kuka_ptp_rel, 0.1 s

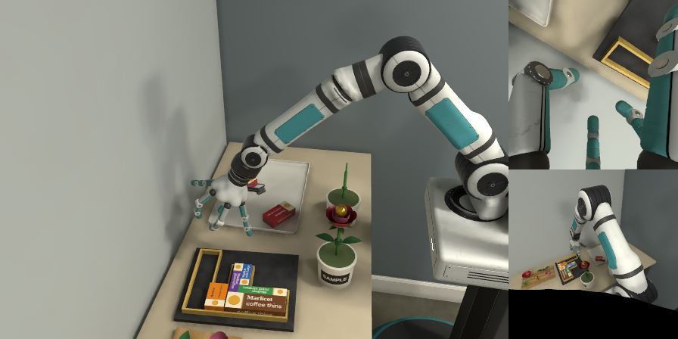R joints -7 35 96 2 19 -66, 746 82 155, 49 7 -87, 26 94 22, 68, tips 0 -42 146, 109 -36 133, 24 34 146, -25 34 147, -111 -36 131. Torso joints 677. Base. Camera 386 1023 1001, 20 -80 -57, -97 -22 -3

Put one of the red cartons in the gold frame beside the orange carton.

PTP_REL {A1 1.96, A2 0.02, A3 -0.35, A4 0.03, A5 0.38, A6 -1.45}
GRIP(68.3)
